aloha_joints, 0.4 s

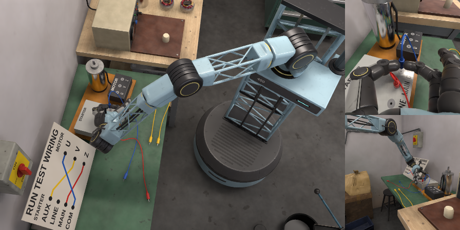R joints 38 82 5 52 -59 87 -130, 558 -626 121, -74 -47 -48, -53 85 0, 6, tips 0 -17 159, 30 93 177, 0 12 160, -30 93 177. Torso joints 680. Base. Camera 1131 -17 1690, -40 -19 -90, -53 84 6
[0.655, 1.436, 0.091, 0.907, -1.033, 1.512, -2.275, 0.04, 0.000, -0.017, 0.159, 0.030, 0.093, 0.177, 0.000, 0.012, 0.160, -0.030, 0.093, 0.177, 0.680, 0.000, 0.000, 0.000]

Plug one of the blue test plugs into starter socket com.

[0.626, 1.500, 0.059, 0.825, -1.048, 1.579, -2.295, 0.00, 0.000, -0.010, 0.154, 0.030, 0.094, 0.176, 0.000, 0.000, 0.154, -0.030, 0.094, 0.177, 0.680, 0.000, 0.000, 0.000]
